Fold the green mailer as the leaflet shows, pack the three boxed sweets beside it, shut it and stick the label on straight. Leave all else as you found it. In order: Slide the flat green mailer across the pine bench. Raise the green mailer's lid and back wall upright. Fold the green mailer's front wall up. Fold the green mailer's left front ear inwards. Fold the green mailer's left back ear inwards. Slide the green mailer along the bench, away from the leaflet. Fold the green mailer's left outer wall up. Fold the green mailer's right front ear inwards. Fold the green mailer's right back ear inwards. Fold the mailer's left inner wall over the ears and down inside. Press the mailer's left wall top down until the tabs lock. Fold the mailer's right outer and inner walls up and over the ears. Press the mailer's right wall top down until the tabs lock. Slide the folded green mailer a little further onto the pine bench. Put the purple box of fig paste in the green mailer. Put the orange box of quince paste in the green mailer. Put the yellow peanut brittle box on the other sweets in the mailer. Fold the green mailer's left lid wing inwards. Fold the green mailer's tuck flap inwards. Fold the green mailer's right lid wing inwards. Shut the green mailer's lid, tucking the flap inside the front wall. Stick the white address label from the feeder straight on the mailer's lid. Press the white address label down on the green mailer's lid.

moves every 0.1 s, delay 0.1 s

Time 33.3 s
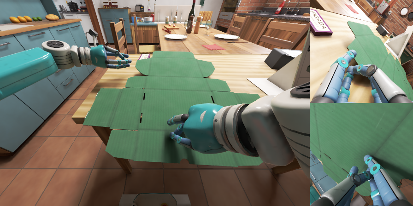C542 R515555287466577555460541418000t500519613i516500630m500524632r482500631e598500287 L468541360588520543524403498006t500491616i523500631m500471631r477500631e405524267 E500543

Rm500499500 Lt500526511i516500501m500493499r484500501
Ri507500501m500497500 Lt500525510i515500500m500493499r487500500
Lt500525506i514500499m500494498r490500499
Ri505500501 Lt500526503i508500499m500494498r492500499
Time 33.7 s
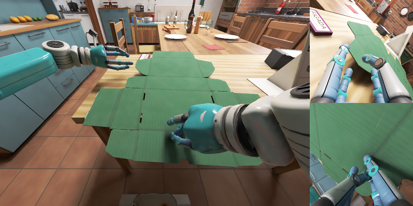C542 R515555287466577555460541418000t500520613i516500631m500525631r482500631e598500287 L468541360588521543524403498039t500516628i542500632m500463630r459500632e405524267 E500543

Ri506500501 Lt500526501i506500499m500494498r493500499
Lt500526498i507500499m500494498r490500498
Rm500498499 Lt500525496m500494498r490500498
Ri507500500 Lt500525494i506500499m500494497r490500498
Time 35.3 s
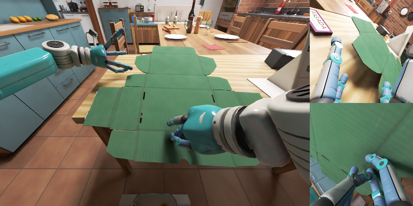C542 R515555287466577555460541418000t500520612i520500628m500525631r482500631e598500287 L468541360588520543524403498126t500598606i557500630m500452623r420500620e405524267 E500543

R500498500501500500500i505500503 Li506500498r495500496
Ri504500502m500497500 Li506500498r493500495
Ri504500502 Li506500498r490500493
Ri503500502m500497499 L504499500i506500498r490500492
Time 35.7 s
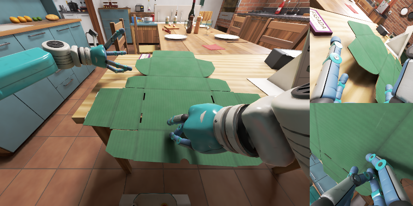C542 R515554287466576555460542418000t500520612i521500629m500525631r482500631e598500287 L468541360588520543524403498126t500597606i558500630m500452623r414500616e405524267 E500543

L515499501501502498500i506500498
L525499502502503496500i506500498r495500495
Ri503500501m500497500 L529499502503503495500i506500498
R498497499502501500500i503500501 L528498501503502495500i506500498
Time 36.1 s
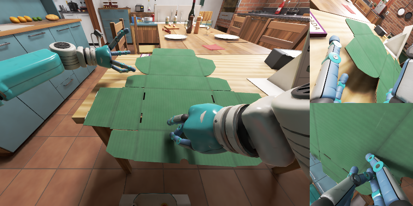C542 R515554287466576555460542418000t500520612i520500631m500525631r482500631e598500287 L474541361589517541521402496126t500597606i561500629m500452623r407500611e410524269 E500543

R489488496506505502500t500502498i502500501 L528498500504499494500i506500498e520503502
R484482497510507504500i502500501 L524500498504498494500i506500498r495500495
R488484508513505505500i497500500m500497499 L513500498i506500498
R496489521514503505500i495500499e497497503 L504499499i506500497m500501499
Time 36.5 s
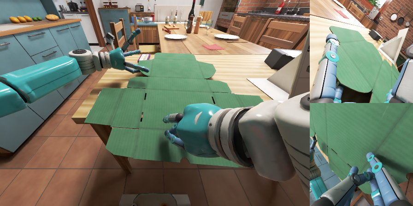C542 R511550287468569565453548426000t500520612i523500632m500525632r482500631e591504287 L486541361591507542512401490126t500597606i567500627m500452623r405500610e420526270 E500543

R501492530514501506500i497500499 Li506500497r495500495
R502497532514500506500m500497500 Li506500497m500502499
R503507530513500506500i499500500 Lr495500495
R503515525510500505500i499500500 Lr495500495
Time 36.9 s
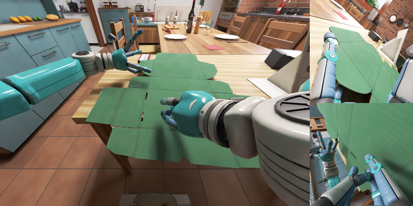C542 R510547299464553577448557437000t500520612i519500631m500525631r482500631e593502287 L487541361591507542512401490126t500597606i568500626m500452623r403500608e420526270 E500543

R502515513506500503500 Li506500497m500501501r496500496
R501512502503500502500m500497499 Lm500500502r498500498
R501512499502500501500 Li506500497m500500502
R502512500502500500500m500499500 L500494499500501498500i506500497m500503502
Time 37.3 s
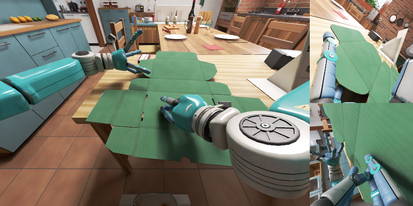C542 R511552306461542582445560443000t500519613i518500631m500522631r482500631e595505285 L487541361591507542512401490126t500597606i570500626m500450623r399500604e420526270 E500543

R502510500t500502498i501500500m500498499 L499484498501506493500i506500497m500507500
Rm500498499 L498474495501511490500i506500497m500510499
R503509501m500498500 L497468490500514490500i506500497
Rt500503497 L497466485499516493500i506500497m500509499
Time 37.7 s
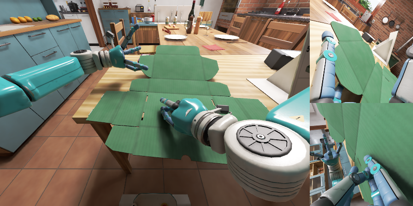C542 R510553306459538583444561444000t500518613i515500630m500519629r482500631e595507284 L486535360594499534503401489126t500597606i571500625m500449624r399500604e420524272 E500543

Rt500502497i504500501 L499468483497516499500i506500497m500509499
Rt500503496i505500501 L501472483495516504500i506500497m500510499
Rt500502496m500498501 L502475483493516506500i506500497
Rt500503496i506500501m500497501 L502478484492514507500i506500497m500508499
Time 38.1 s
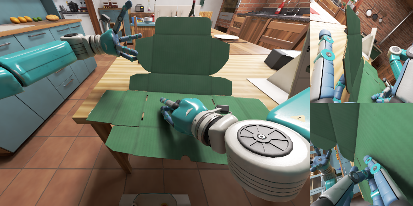C542 R510554306459538583444561444000t500516614i515500630m500519630r482500631e596507284 L485521351600498508499400495126t500597606i576500623m500454623r399500604e415517278 E500543

Rt500503495m500498501 L503483486491513508500i506500497m500505500
Rm500501500 L503487488490512509500i506500497m500501501
Rt500506493i505500501m500499500 L503490489489511509500i505500496m500497501
Rt500506493m500497499 L503492489488510509500i505500496m500495501
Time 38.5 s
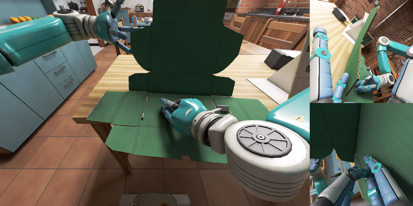C542 R510554306459538583444561444000t500513615i515500630m500517631r482500631e596507284 L486514346599509491509401507126t500597606i582500620m500455623r399500604e413512282 E500543

Rm500502500 L504493488488510509500i505500496m500494501
Rm500499500 L504494487488510509500m500494500
Rm500504501 L504496485489510510500
L503496480489511510500i506500496m500499499
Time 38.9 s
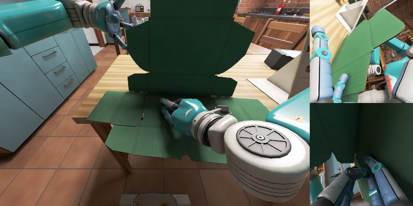C542 R510554306459538583444561444000t500513613i515500629m500517631r482500631e595507284 L488512339594519471527407523126t500597606i583500619m500450624r399500604e414504287 E500543

Rt500505495i506500502m500502501 L501494471490512508500m500501498
Rt500505495 L501495464491512508500m500504498
Ri507500502 L502503462492511509500i505500496m500506499
Rt500504495i510500502m500504501 L505513466493510509500i505500496m500506500e494506495
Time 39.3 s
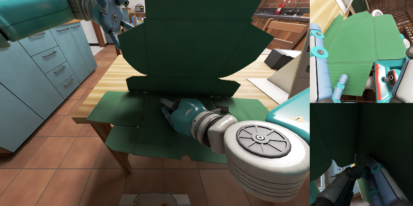C542 R510554306459538583444561444000t500513613i515500630m500517631r482500631e595507284 L489510325584526452543415530126t500597606i588500615m500452622r399500604e412505286 E500543

Ri511500502m500506501 L510525476495506509500i505500496m500505501
Rm500505500 L514534487497503508500i505500496m500502502
Ri512500502m500503500 L517537495499501507500i505500496m500499502
Rt500505495m500507500 L518537503501499508500i505500496m500495502
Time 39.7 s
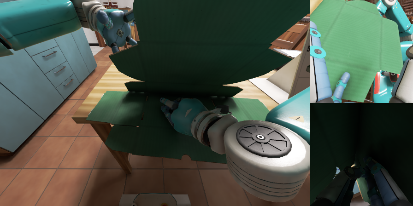C542 R510554306459538583444561444000t500511614i515500630m500516631r482500631e595507284 L493522316576533444556424532125t500597606i593500612m500459623r399500604e415508285 E500543

Rm500508500 L520536509503497507500i505500495m500489501
Rt500507495m500508500 L518531510504496506500i505500495m500485499
Ri511500503m500508500 L510517506
Rm500509499 Li505500495m500488498
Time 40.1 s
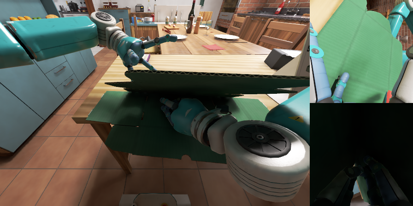C542 R510554306459538583444561444000t500510614i515500629m500516631r482500631e595507284 L500536318574541447562428531126t500597606i596500609m500454624r399500604e422508286 E500543

Ri513500503 Li505500495m500488498
Ri514500502m500505498 Li504500496m500487498
Rm500511501 Li502500498m500486499
Ri514500502m500508501 L499501500m500487499
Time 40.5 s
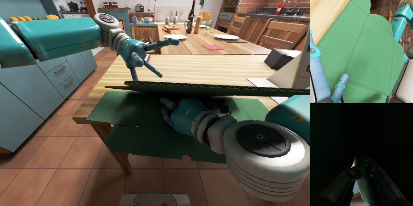C542 R510554306460538583444561444000t500515611i514500630m500517628r482500631e595507284 L501537319574542448563428531126t500597606i600500604m500453622r399500604e423508286 E500543

Ri516500502 Lm500488499
Ri517500502 Lm500489500
Rt500502499m500507502 Lm500490500
Ri518500503 Lm500491500
Lm500492500
Ri519500502
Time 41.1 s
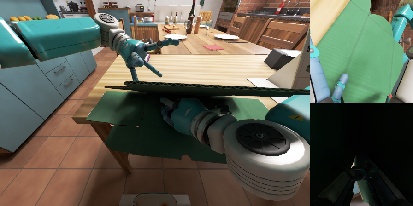C542 R511554306460539583444561444000t500515611i514500630m500518628r482500631e595506284 L501537319574542448563428531126t500597606i600500604m500453623r399500604e423508286 E500543

Rm500506502 Lm500493501
Rt500500501i520500503
Rt500502499i518500503
Rt500503498 Lm500491500
Rt500502499i521500503m500506501 Lm500490500
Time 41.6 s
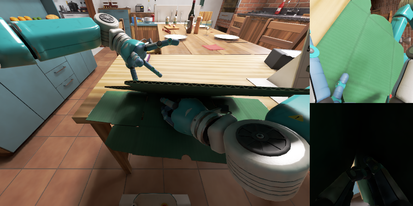C542 R511554306460538583444561444000t500516612i515500630m500518628r482500631e595507284 L501537319574542448563429531126t500597606i600500604m500453623r399500604e423508286 E500543

Rt500502498 Lm500489499
Rm500505501 Lm500488499
Ri522500503m500503501 Lm500487498
Ri523500503m500501500 Lm500487498
Rm500500499 Lm500487498
Ri524500503m500498499 Lm500486499
Rt500502499i525500503m500497499 Lm500488499
Ri526500503m500495499 L496496498500500499500m500489500
Rm500494498 L487479492498502496500m500490500
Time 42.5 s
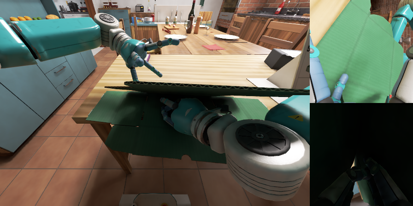C542 R510554306460539583444561444000t500516612i515500630m500518628r482500631e595506284 L501536319574542448562428531126t500597606i600500604m500451623r399500604e422508286 E500543

Rt500502498m500492497 L479463489496504493500m500492500
Rt500501499i527500503m500491497 L477455494497503491500m500498501
Ri528500503m500490496 L479454504499500490500m500506501
Ri529500502 L482459516502497489500m500510501
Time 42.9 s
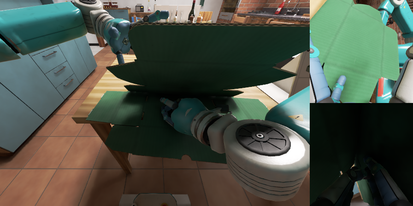C542 R511554306460539583444561444000t500515612i515500630m500517628r482500631e595506284 L493521316576532444555423531126t500597606i600500604m500445623r399500604e415507285 E500543

L485469527505494489500
L488484537507490490500m500506500
Ri530500503 L490495540508488491500m500504500
Ri532500503 L490502534509488491500
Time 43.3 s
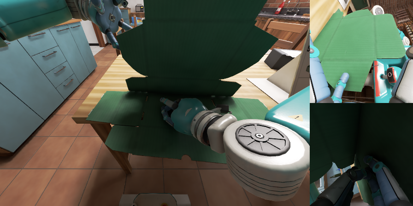C542 R511554306460539583444561444000t500515613i515500629m500517628r482500631e595506284 L486510332588524459537412529126t500597606i600500604m500455624r399500604e413503287 E500543

L489505527510488491500m500501500
L487505520511489491500
L487504516512489490500
Ri533500503 L487504514512489490500
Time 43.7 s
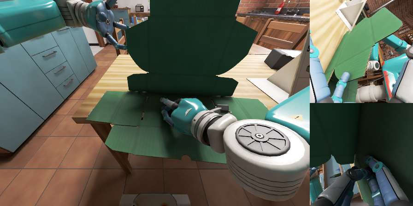C542 R511554306460538583444562444000t500515613i515500629m500517628r482500631e595506284 L481512341595517475522405520126t500597606i600500604m500456624r399500604e411505286 E500543

L486506513511489491500
L486507512511490492500
Ri532500502 L483509512512490493500
L475512515513491497500
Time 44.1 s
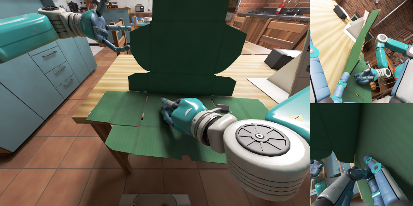C542 R511554306460538583444562445000t500515613i515500630m500517628r482500631e595506284 L475515347599508493508400504126t500597606i600500604m500456624r399500604e408511281 E500543

L472512515512492502500
Ri533500503 L484506509507496502500
Ri534500503 L496501503502499501500
Ri533500503
